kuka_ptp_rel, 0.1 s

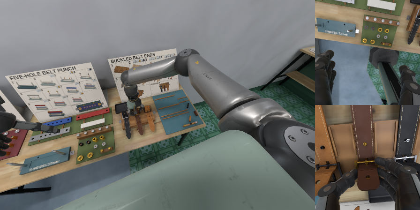R joints 87 11 -112 77 -65 1 71, 564 -37 56, 3 4 -100, 8 100 4, 30, tips 0 -25 145, 23 23 147, 0 23 146, -23 23 146. L joints 153 61 -136 128 -83 28 -123, 400 339 346, 0 0 -100, 0 -100 0, 126, tips 0 76 145, 23 -74 147, 0 -74 147, -23 -74 147. Torso joints 791. Base. Head -22 54. Camera 123 -25 708, 54 -22 -81, -37 -93 0

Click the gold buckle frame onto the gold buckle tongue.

R: PTP_REL {A1 -0.41, A2 -0.15, A3 -0.15, A4 -0.37, A5 0.28, A6 -0.17, A7 -0.18}
R: GRIP(29.8)
L: PTP_REL {A1 -0.08, A2 -0.07, A3 -0.01, A4 -0.11, A5 0.05, A6 -0.01, A7 -0.04}
